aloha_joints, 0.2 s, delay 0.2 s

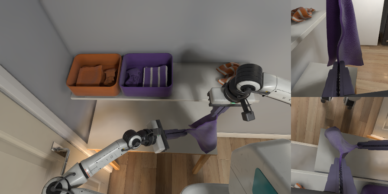R joints 122 13 -83 85 -63 98 -106, 406 16 1227, 9 11 -99, -7 99 11, 3. L joints 109 84 -118 135 -61 28 -44, 385 124 1061, 32 -80 -50, -94 -34 -5, 3. Torso joints 403. Base. Camera 61 202 1923, 51 11 -86, 6 -99 -8
[1.904, 1.469, -2.063, 2.352, -1.056, 0.491, -0.769, 0.02, 2.133, 0.220, -1.449, 1.476, -1.092, 1.713, -1.855, 0.02, 0.403, 0.000, 0.000, 0.000]

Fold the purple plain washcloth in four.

[1.997, 1.459, -1.998, 2.341, -1.142, 0.686, -0.647, 0.04, 2.144, 0.282, -1.473, 1.550, -1.083, 1.662, -1.586, 0.04, 0.403, 0.000, 0.000, 0.000]
